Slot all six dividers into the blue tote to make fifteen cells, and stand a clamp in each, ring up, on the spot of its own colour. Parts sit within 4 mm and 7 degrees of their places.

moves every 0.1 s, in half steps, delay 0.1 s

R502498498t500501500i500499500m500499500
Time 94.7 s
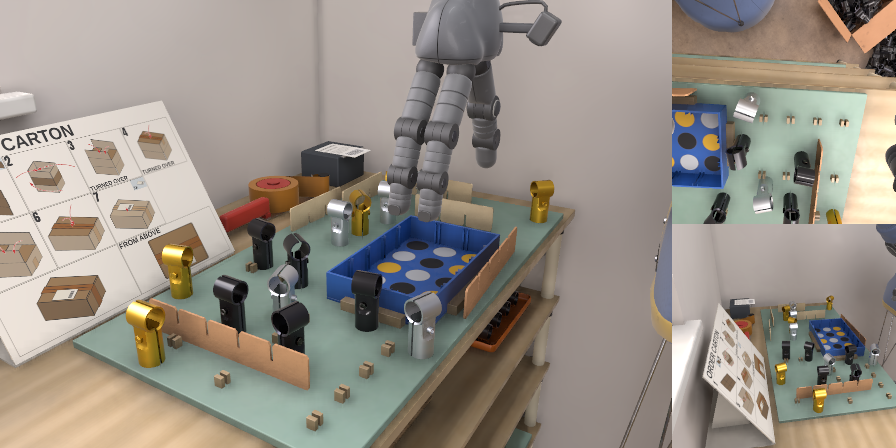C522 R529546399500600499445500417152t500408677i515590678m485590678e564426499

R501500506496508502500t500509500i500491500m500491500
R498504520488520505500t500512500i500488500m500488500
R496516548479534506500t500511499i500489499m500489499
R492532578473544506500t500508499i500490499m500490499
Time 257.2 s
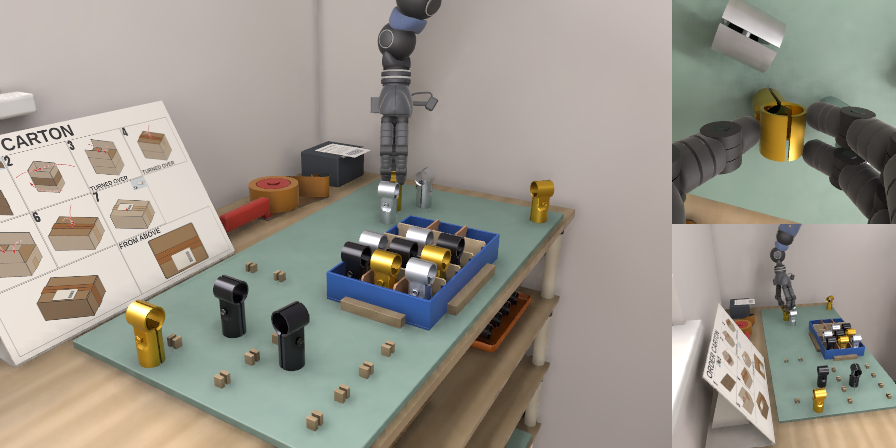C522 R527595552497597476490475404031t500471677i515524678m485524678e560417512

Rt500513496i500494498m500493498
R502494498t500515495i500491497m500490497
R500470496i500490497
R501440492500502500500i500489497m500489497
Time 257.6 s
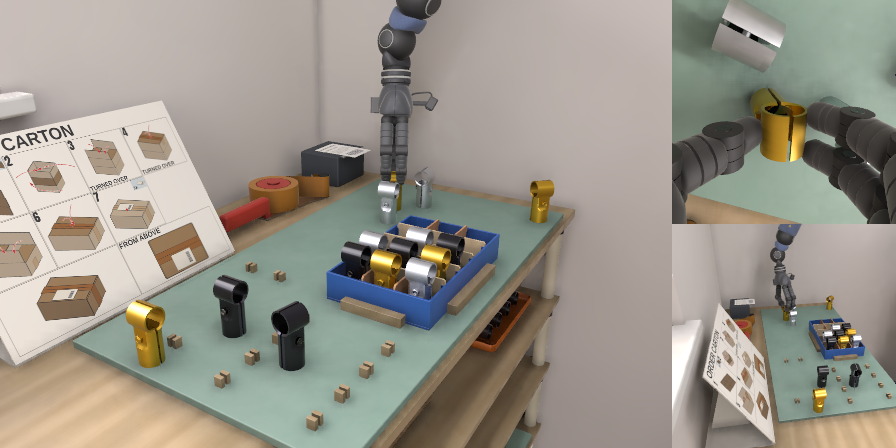C522 R527593552498597475490475404028t500474676i515524678m485524678e560415511

R500408478500504500500
R499392462500508500500
R495400435500512500500
R491424413500516500500e517432465
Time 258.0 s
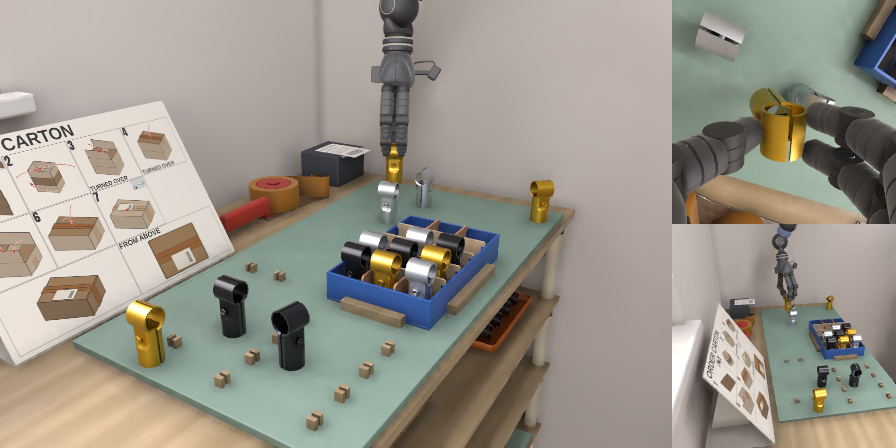C522 R527574544496597476484476404028t500474676i515524678m485524678e566396505

R489456393498520500500e511450469
R488478381498522500500
R487500372498524500500
R489512373500524500500
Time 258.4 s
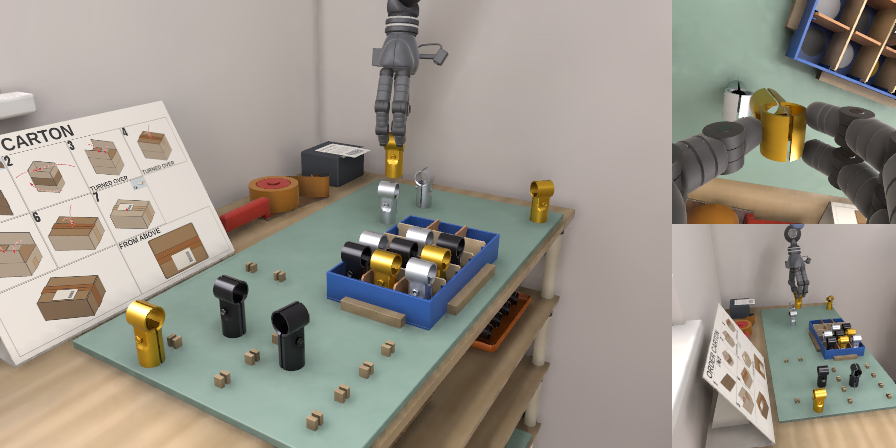C522 R524569520492597477469476408028t500474676i515524678m485524678e569385498

R490520373500524500500
R490522373500524500500
R490524377498524500500e478520500
R491526387498522500500
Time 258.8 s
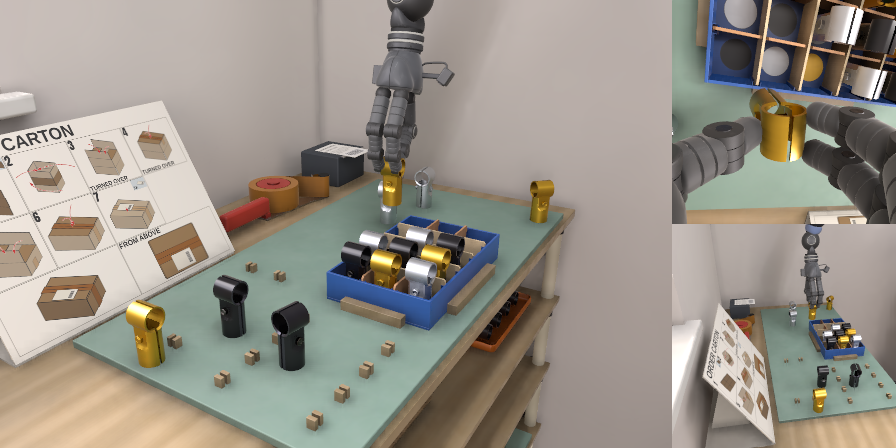C522 R521574494488597479453476415028t500474676i515524678m485524678e568385497

R495524413500516500500
R497518442500510500500
R500510472
R503504488498502502500
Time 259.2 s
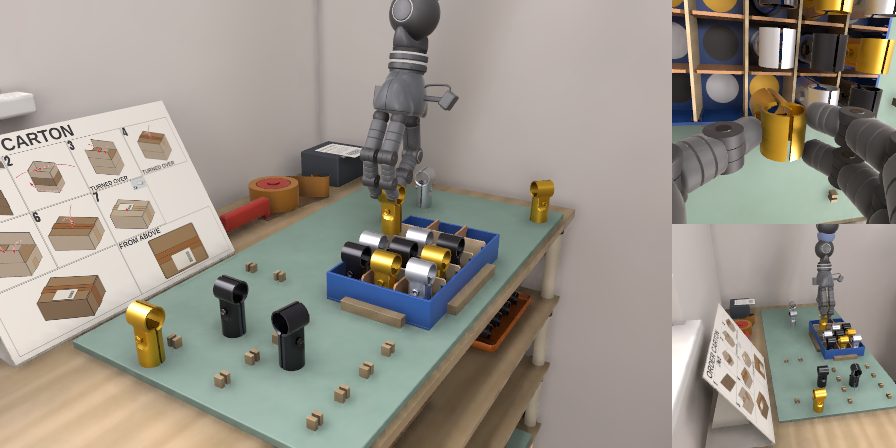C522 R520579480487597480446477419028t500474676i515524678m485524678e564388497

R502500498
hold
R502496500
hold
hold
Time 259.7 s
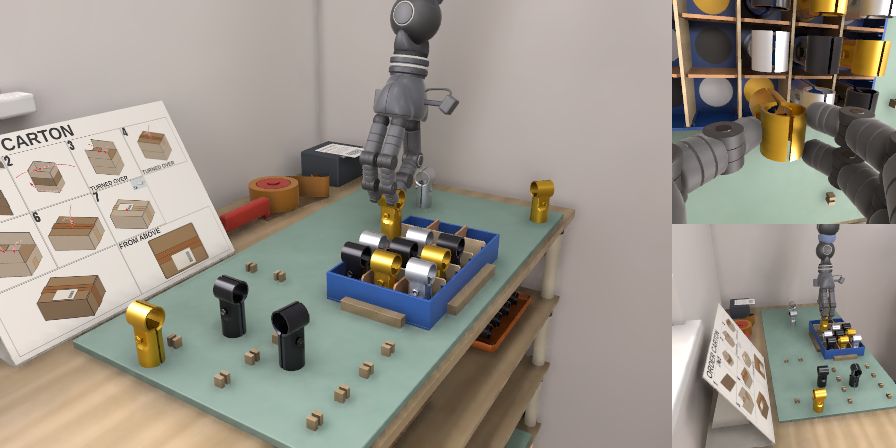C522 R520579480486597480446476420028t500474676i515524678m485524678e565389498

hold
R504496500
R504496502
hold
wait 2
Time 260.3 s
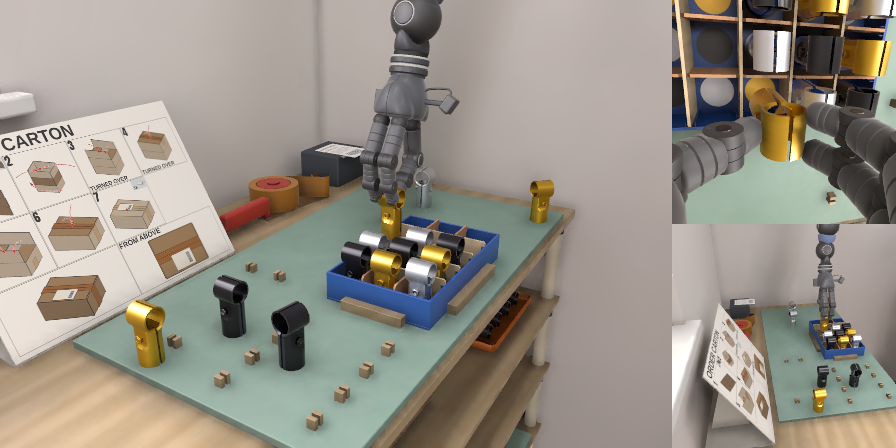C522 R520579480486597480446475420028t500474676i515524678m485524678e565389498

R502516500498500502500
R502536502496498504500
R502550502496498504500
R504552502
